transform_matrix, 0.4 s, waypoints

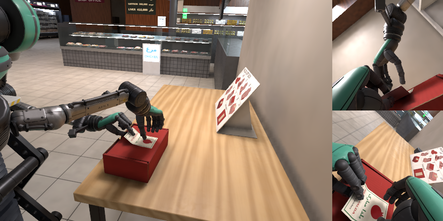R 494 176 120, 6 7 -100, 24 97 8, 35, tips 15 22 124, 21 72 125, 4 72 125, -13 72 121, -27 75 109. L 431 190 100, 85 -16 -50, -50 1 -86, 0, tips 16 -42 123, 17 -52 125, 6 -45 63, -10 -43 56, -22 -42 50. Base. Camera 603 -471 487, -6 92 -39, 100 8 4
right matrix: -0.968 0.244 0.059 0.494 0.248 0.966 0.070 0.176 -0.040 0.083 -0.996 0.120; gripper: 0.035; thumb: 0.015 0.022 0.124; index: 0.021 0.072 0.125; middle: 0.004 0.072 0.125; ring: -0.013 0.072 0.121; little: -0.027 0.075 0.109
left matrix: -0.140 -0.503 0.853 0.431 -0.987 0.007 -0.158 0.190 0.074 -0.864 -0.498 0.100; gripper: 0.000; thumb: 0.016 -0.042 0.123; index: 0.017 -0.052 0.125; middle: 0.006 -0.045 0.063; ring: -0.010 -0.043 0.056; little: -0.022 -0.042 0.050
base: 0.000 0.000 0.000

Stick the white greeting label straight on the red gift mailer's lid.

right matrix: -0.967 0.245 0.063 0.494 0.249 0.966 0.073 0.176 -0.043 0.086 -0.995 0.098
left matrix: -0.141 -0.503 0.853 0.431 -0.987 0.007 -0.159 0.190 0.074 -0.864 -0.498 0.100; thumb: 0.018 -0.053 0.119; index: 0.019 -0.040 0.120
